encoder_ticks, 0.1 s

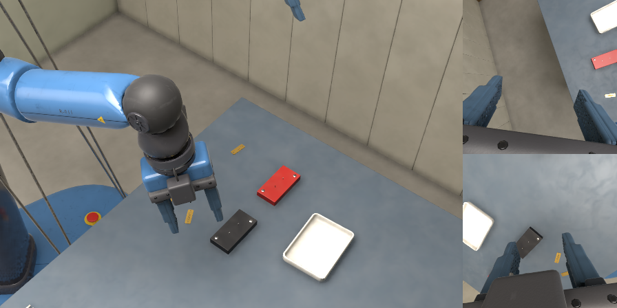R joints 28 -6 115 1 -96 54, 399 -381 133, 20 -8 -98, -97 -15 -19, 58. L joints -27 30 93 2 -93 134, 620 -72 303, 43 -27 -86, -88 -32 -34, 94. Torso joints 845. Camera 425 -960 931, 3 66 -75, 100 -4 0
2369,1977,3356,2062,956,2663,58,1738,2388,3108,2073,993,3572,94,845

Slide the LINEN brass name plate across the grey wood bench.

2340,1972,3345,2056,949,2423,54,1738,2388,3108,2074,993,3572,94,845
